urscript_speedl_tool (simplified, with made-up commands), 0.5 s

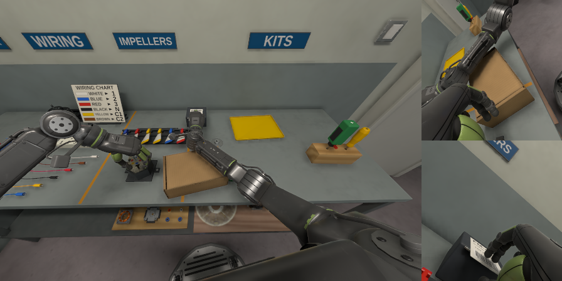R -86 489 625, 0 69 72, -2 -72 69, 28, tips 15 26 124, 23 68 125, 7 69 125, -10 40 66, -21 39 60. L -256 413 277, -1 100 0, -97 -1 -25, 32, tips 15 -23 124, 24 -70 125, 6 -71 125, -10 -40 66, -21 -39 60. Base. Head -12 46. Camera 568, 0 72 69, 100 0 0

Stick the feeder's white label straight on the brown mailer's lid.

right: speedl(in_tool([0.000, 0.008, 0.007, 0.00, 0.00, 0.00]), a=5)
right: rq_move(196)
right: set_thumb([0.000, 0.010, 0.000])
right: set_index([0.000, -0.010, 0.000])
right: set_middle([0.000, -0.010, 0.000])
right: set_ring([0.000, 0.000, 0.000])
right: set_little([0.000, 0.000, 0.000])
left: speedl(in_tool([0.000, 0.000, 0.000, 0.00, 0.00, 0.00]), a=5)
left: rq_move(169)
left: set_thumb([0.000, 0.000, 0.000])
left: set_index([0.000, 0.000, 0.000])
left: set_middle([0.000, 0.000, 0.000])
left: set_ring([0.000, 0.000, 0.000])
left: set_little([0.000, 0.000, 0.000])
set_base([0.000, 0.000, 0.000])
set_head([0.00, 0.00])
